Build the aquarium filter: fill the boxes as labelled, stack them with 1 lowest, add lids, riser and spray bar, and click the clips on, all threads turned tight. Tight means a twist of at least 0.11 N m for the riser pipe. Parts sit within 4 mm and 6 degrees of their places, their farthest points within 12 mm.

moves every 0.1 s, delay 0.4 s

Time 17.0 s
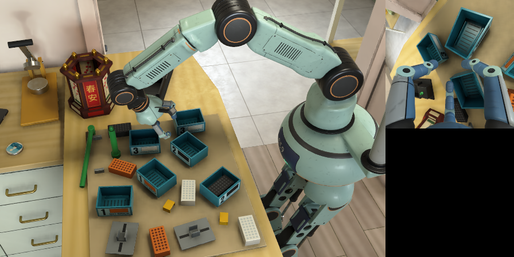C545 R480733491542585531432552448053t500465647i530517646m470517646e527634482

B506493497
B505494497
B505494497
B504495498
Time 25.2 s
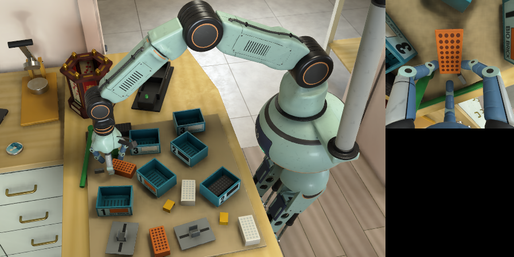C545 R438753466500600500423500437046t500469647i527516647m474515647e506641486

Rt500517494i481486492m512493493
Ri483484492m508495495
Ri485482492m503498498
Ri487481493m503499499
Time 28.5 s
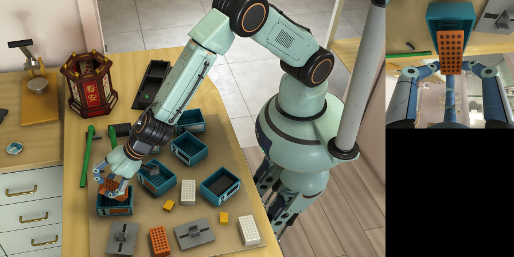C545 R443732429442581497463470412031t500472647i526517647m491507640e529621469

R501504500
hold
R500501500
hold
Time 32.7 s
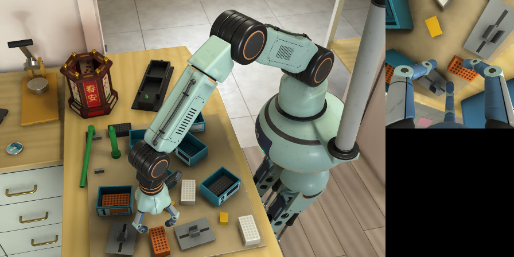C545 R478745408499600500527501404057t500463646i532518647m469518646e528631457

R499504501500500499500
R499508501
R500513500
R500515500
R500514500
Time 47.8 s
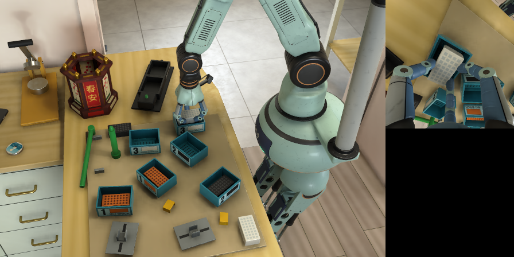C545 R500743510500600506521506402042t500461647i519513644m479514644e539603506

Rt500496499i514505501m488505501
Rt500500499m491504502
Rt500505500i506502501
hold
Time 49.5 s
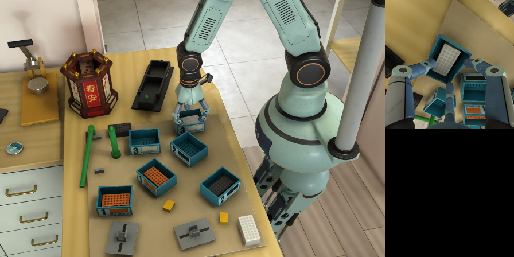C545 R500742510500600506521506402063t500460647i534520646m466520646e540603506

R507493455t500503500i497498500m503498500
R508497452t500505499i494497499m506496499
R509499448498501500500t500499500i500500501m500500501
R512501445t500500501
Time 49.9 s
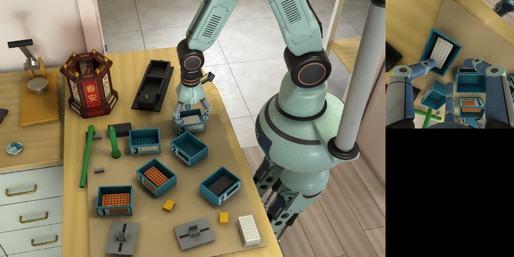C545 R501736503500600506521506402063t500460647i534520646m466520646e546600503

R516501441t500499501
R521501440498500499500
R525500441
R528500445498501500500
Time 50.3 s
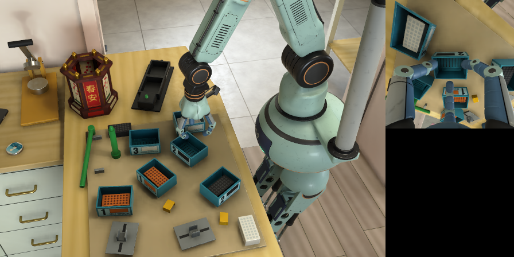C545 R504734482499600505521505402054t500464646i530517646m470517646e549599495

R531500447
R533501450498500499500
R534502453498500499500
R533505457
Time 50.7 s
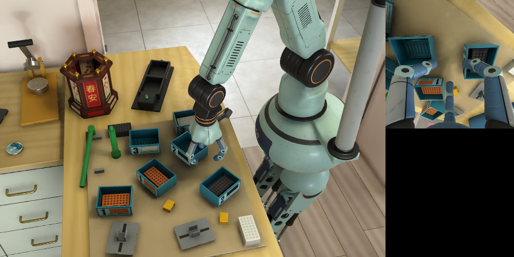C545 R513734456500600504520504402057t500463647i531518647m469518647e551600485

R532510460498500500500
R525518466
R519524475
R509521487
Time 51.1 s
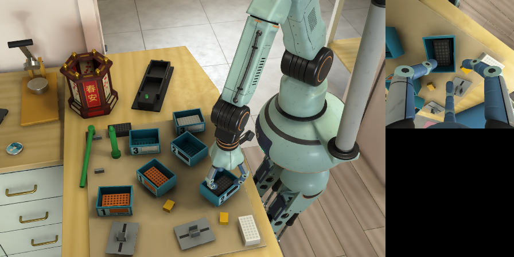C545 R527734434500600502519502402057t500463647i531518647m469518647e556602475

R504516496
R501509500
hold
hold
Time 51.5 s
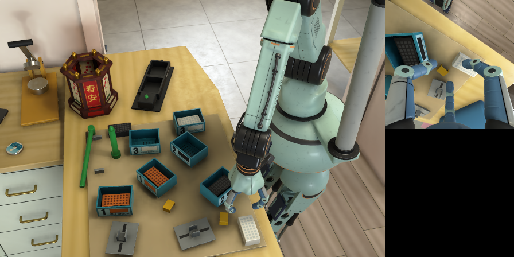C545 R538741420499600501519501402057t500463647i531518647m469518647e558607463

R499500500
hold
hold
hold
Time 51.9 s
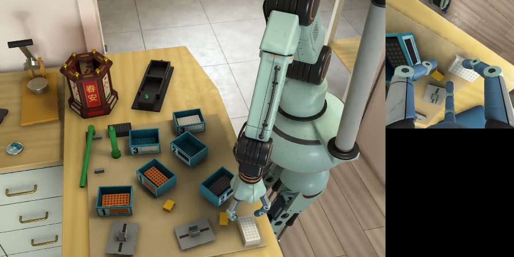C545 R539746418500600500519501402057t500463647i531518647m469518647e556609460

R502504500
R503508500
R503513500
R502516500
R500514500
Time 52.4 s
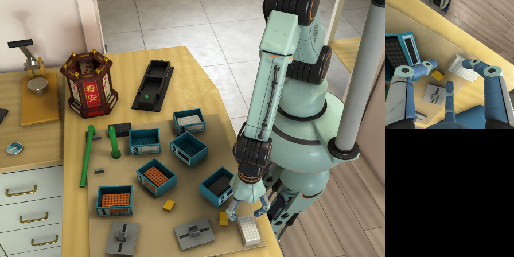C545 R539746418500600500519500402057t500463647i531518647m469518647e556609460

R500509500499501499500
R500504501
R500501501500500500500
hold
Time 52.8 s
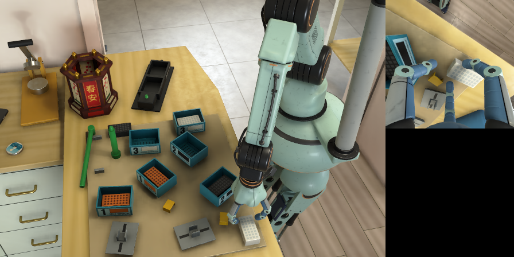C545 R540751418500600500519501402057t500463647i531518647m469518647e555612456

Rt500506500i494497500m506497500
Rt500512500i489494500m511494500
Rt500512500i489494500m511493500
Rt500513500i500500499m501500500
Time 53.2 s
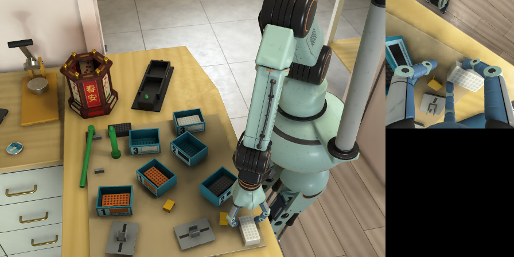C545 R540753419500600500518500402057t500463647i531518647m469518647e554613455

R500501500t500513500m500501499
Rt500501499i492497497m508497497
Rt500501497i486493496m514493495
Rt500504495i480490493m520490492
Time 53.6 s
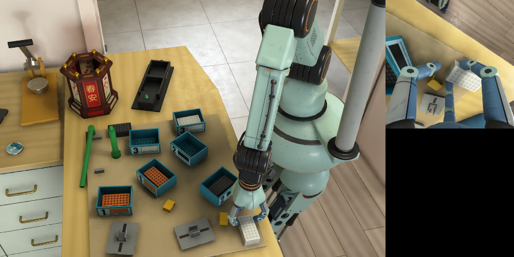C545 R540753419500600500519500402042t500473647i527515648m473514648e554613455

Rt500508495i479490492m522490491
Rt500506497
Rt500502499m521495492
hold
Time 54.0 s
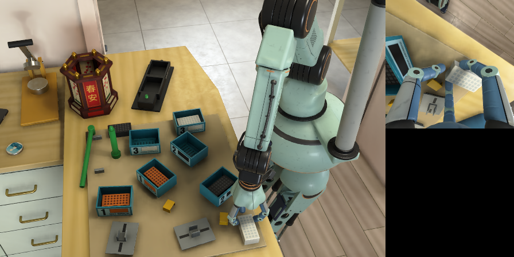C545 R540754419500600500519500402036t500481646i527513647m473512647e554614455

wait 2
R500494500
R499486501
R495475505500503499500i479496492
R489466511500508498500
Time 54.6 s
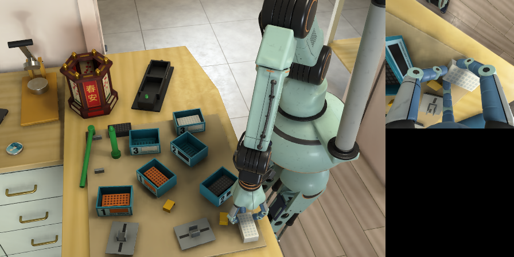C545 R540754418500600500519500402029t500486642i526508646m474507646e554614455

R478463522501514495500
R468464531502521493500
R462470537504525492500
R458475541505527491500
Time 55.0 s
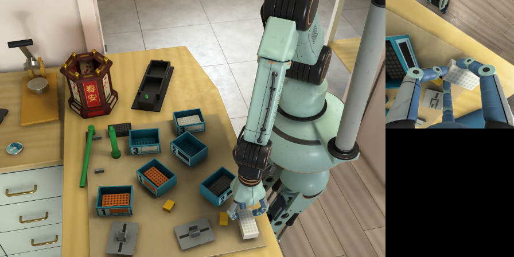C545 R539747419501600500517500401029t500487642i526508646m474507646e555610459

R456480543506528491500m521497492
R455483545507529491500i479497493
R455487544508529491500
R454490544510529492500
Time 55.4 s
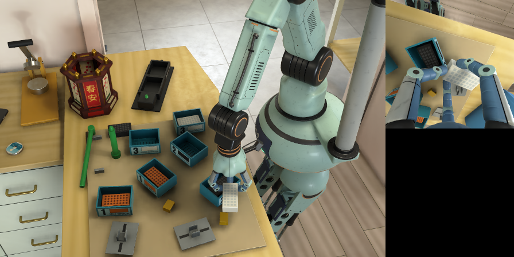C545 R527732432510599501488502401029t500487642i526508646m474507646e554602475

R454494545511528492500
R454496546512528492500
R456500544513527492500
R460503540512524493500
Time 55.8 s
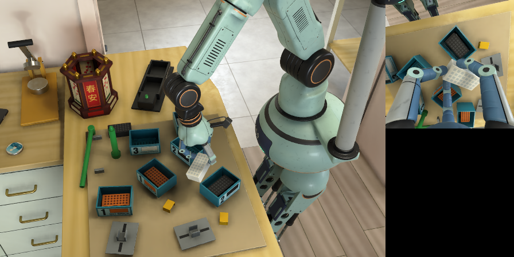C545 R508724451525597501448515416029t500487642i526508646m474507646e545603484

R463505537512522493500
R466507534512520494500
R469511531511518495500
R474513526510515496500
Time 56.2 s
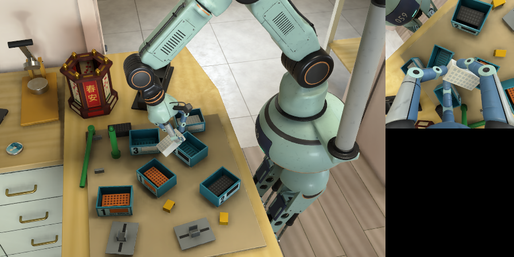C545 R489722471539592503422535448029t500487642i526508646m474507646e530612490

R484514516506509497500t500501500
R493513507503504499500i478497492
R498508502
hold
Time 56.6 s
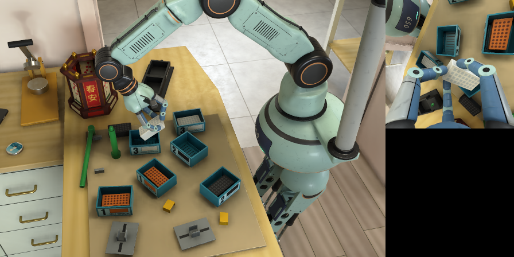C545 R474724486549587504415549481029t500487642i526508646m474507646e516624496

Rm522497492
hold
hold
R498502498501499497500
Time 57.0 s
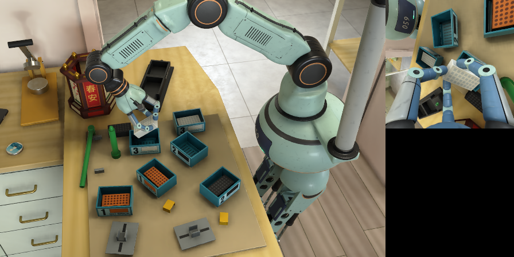C545 R470729491552585505415553492029t500487642i526508646m474507646e510631497

R495505497502498493500
R493512496503498491500
R494517497503498492500
R497520498
R499522499
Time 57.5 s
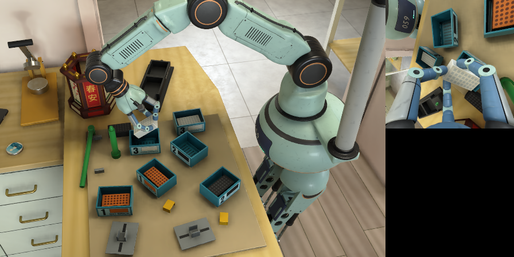C545 R469729490554584506416554491029t500487642i526508646m474507646e509633497

R500517500
R500511500m522498492
R500506500
hold
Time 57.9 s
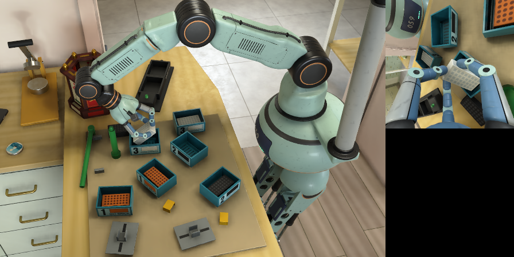C545 R467736489562578510423563491029t500487642i526508646m474507646e503645494

hold
hold
Ri489498497m511498497
Rt500499500i499500500m500499500
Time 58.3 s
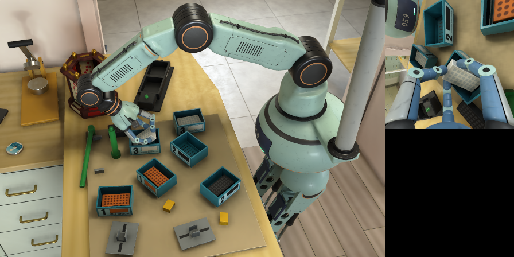C545 R467742489562578510423563491029t500486642i526508646m474507646e502648494

Rt500498500i502501500m498501500
Rt500496500i503502500m497502500
Rt500487502i507507500m494507500
Rt500485503i506509500m495509500
Rt500487503i501506500m499507500
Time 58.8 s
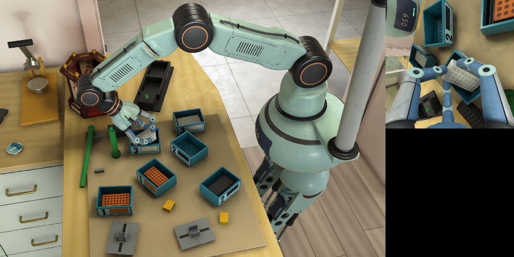C545 R467742489562578510422562491031t500486643i527508646m473507647e502648494

Rt500492502i498503500
Ri497502500m502502500
Rt500497501i497502501
R500499500
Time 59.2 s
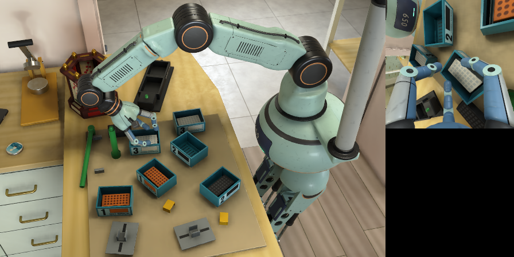C545 R467742489562578510422563491050t500472645i533515646m468514647e502648494

R500498500i498502500
R500497500i499501500
Ri501500500
R500499500i501499500
hold
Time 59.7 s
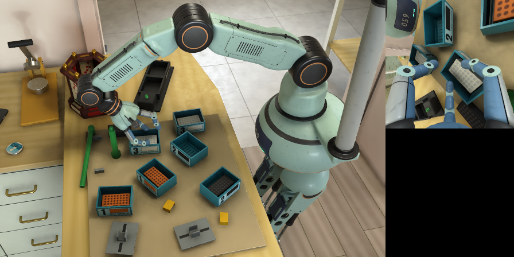C545 R467741489562578510422562491053t500466647i530517647m469517647e502648494

hold
R500495501
R498490502500500501500
R493484508498499508500
R486482515496499515500t500499500i501500500
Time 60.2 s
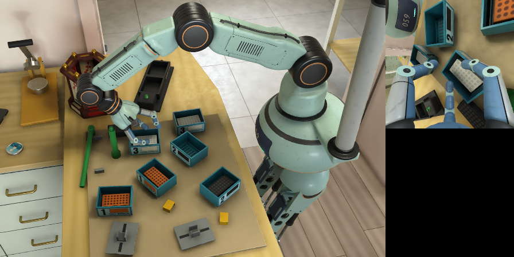C545 R467740489562578510422563491053t500466647i529517647m469517647e502647494

R481486522495498522500
R478493526495498526500
R475500528494498528500
R476508527494497528500
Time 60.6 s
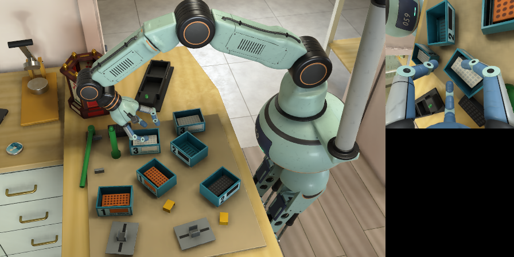C545 R466737491558581510419558490053t500466647i529517647m470517647e504643495

R482517520496498522500
R488523513498499515500
R493521506499499508500
R498514501
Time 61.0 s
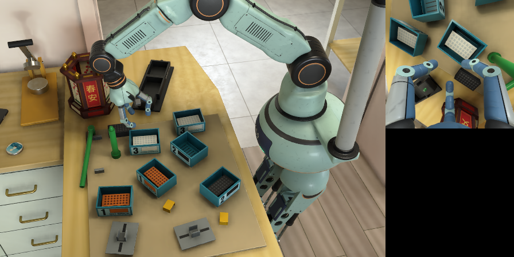C545 R455734501524597503404524484054t500465647i530517647m470517647e513627503

R500507500
R500503500
hold
hold
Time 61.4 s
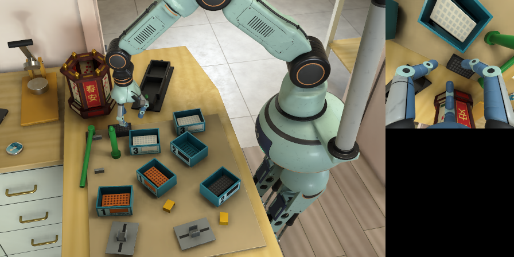C545 R449742508501600500402501482054t500465647i530517647m470517647e515624507

hold
R500504500
R500510500
R499516500
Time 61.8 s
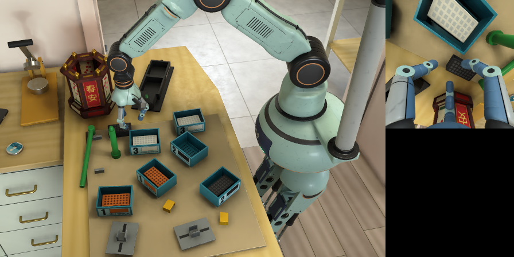C545 R449744508500600500402500481054t500465647i530517647m470517647e514625507

R499519500
R500516500
R500511500
R501505500
hold
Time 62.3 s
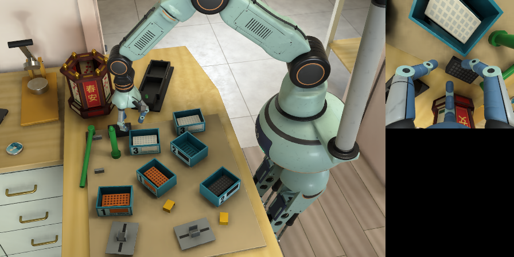C545 R448748508500600500402500481054t500465647i530517647m470517647e512627507

hold
Rt500506500i494497500m505497500
Rt500513500i489494500m511494500
Rt500513500i489494500m511494500
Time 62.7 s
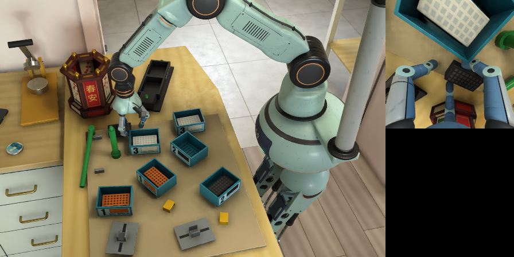C545 R448753508500600500402500481054t500465647i530517647m470517647e510630507

Rt500513499i500501499m500501499
R500501500t500500499i494498498m506498498
Rt500501497i488495495m511495495
Rt500504496i482491493m518492493
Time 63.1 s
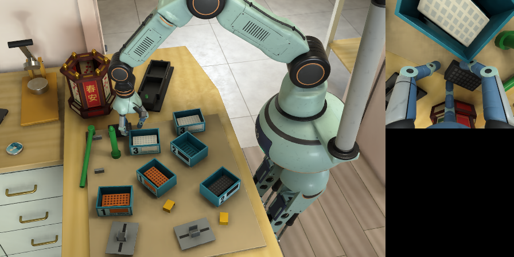C545 R448753508500600500402500481042t500473647i527514648m473515648e510630507

Rt500508496i480491492m520491492
hold
hold
hold
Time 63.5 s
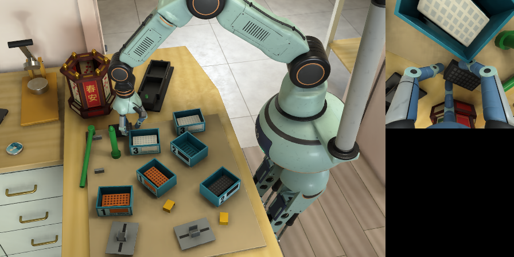C545 R448753508500600500402500481037t500479645i526512647m473512647e510630507

hold
R500495500
R500487500
R502476499500501500500
R505466497499503499500
R513458493497507496500
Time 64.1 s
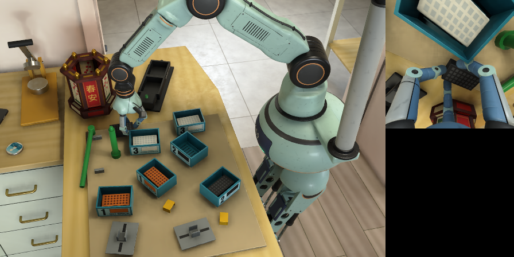C545 R448753508500600500402500481031t500484642i526508646m473509646e510630507

R523454488495513494500m520496493
R533459482493518491500
R542467477492523488500
R547478475492526485500
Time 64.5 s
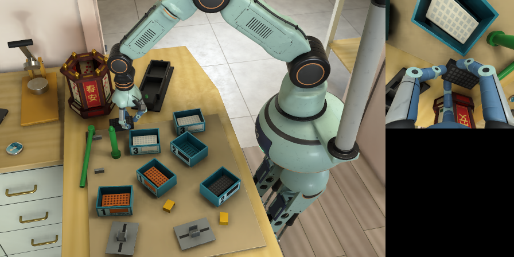C545 R449743507500600499401500483031t500484642i526508646m473509646e515624507

R550485473492527482500
R550494473493526481500
R546501475494524482500
R541505478496521483500
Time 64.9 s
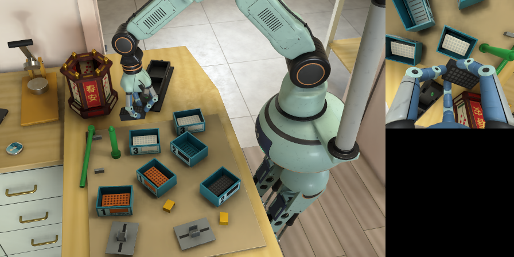C545 R463726500511599488401512508031t500484642i526508646m474509646e526613506

R534508481497517485500
R531511483498515486500
R527512486498513488500
R518511490499509491500
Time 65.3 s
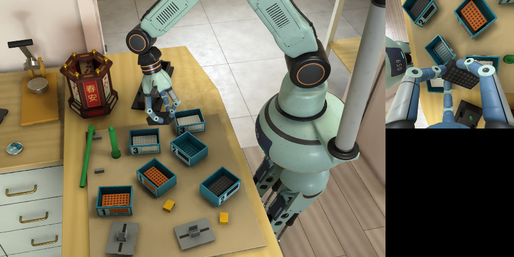C545 R485722488527592471418538542031t500484642i526508646m474509646e533608506

R509509495500504495500
R504506498m520497493
hold
hold
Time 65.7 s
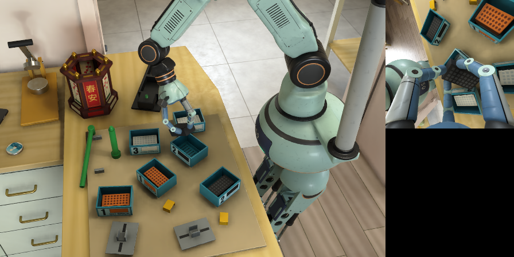C545 R499726480537584460439555557031t500484642i526508646m474509646e532608505

R500500500t500501500
Ri480497493
Ri480497492
Rt500502499
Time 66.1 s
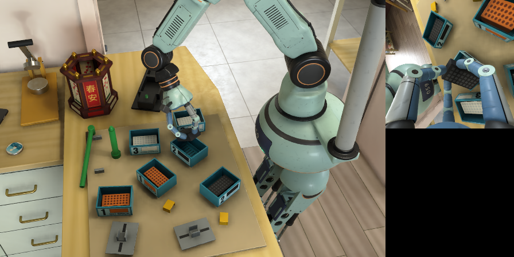C545 R501729478540582459444557559031t500485642i526508646m474509646e530610505

hold
R500501501
R501504501498501497500
R501508501497502495500
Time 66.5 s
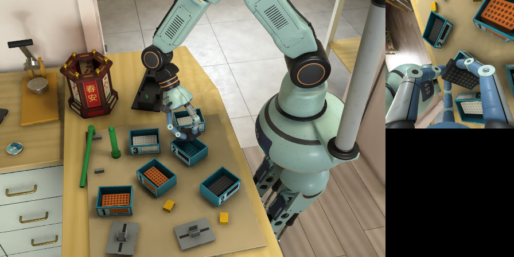C545 R501729478540582459443557559031t500484643i526508646m474510646e530610505

R501515501498502496500
R501520500499501497500
R500520500
R500519500i480498493
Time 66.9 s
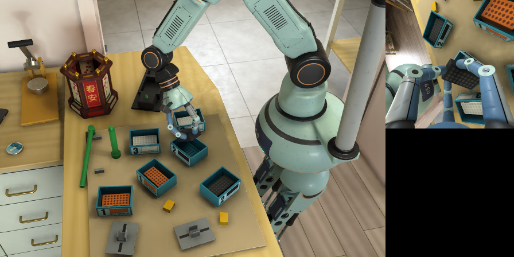C545 R502729478541581458445559559031t500485642i526508646m474510646e529611505

R500514500
R500509500
hold
hold
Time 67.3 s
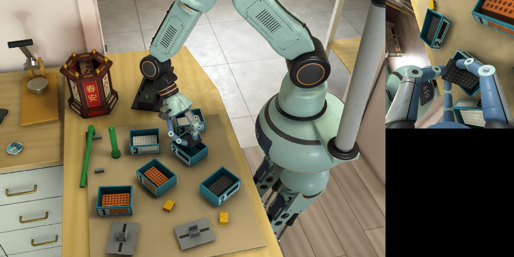C545 R502737479544578455449563559031t500485642i526508646m474510646e522616506

hold
hold
Rt500501500i490498497m510498497
Rt500499500i499500500m501500500
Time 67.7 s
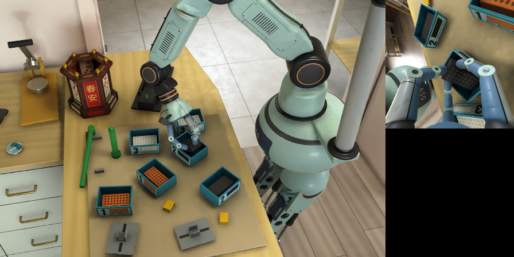C545 R502742479544578455449563559031t500484643i526508646m474510646e520619506

Rt500498500i502501500m498501500
Rt500496500i503502500m497502500
Rt500489502i506506500m494505500
Rt500487503i504508500m495507500
Rt500488503i501506500m499505500
Rt500492502i499503500m502503500
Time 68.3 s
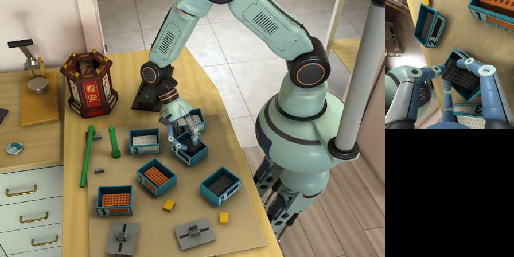C545 R502742479544578455449562559034t500483643i527509647m472510647e520619506

hold
Rm502500500
R500499500t500499500
R500498500i499501500
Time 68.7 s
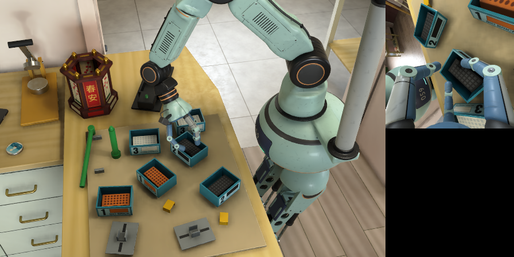C545 R502742479544578455449563559052t500470646i532516647m467516647e520619506

R500497500
hold
hold
R500500500
